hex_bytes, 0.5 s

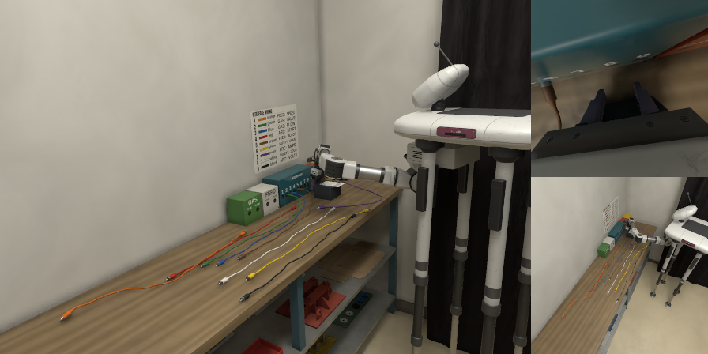R 236 624 2047, -23 95 19, 61 -1 79, 50. Base. Camera 668, -2 26 97, 100 7 0

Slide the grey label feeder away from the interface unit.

79A80C7E68008008008CA805801801
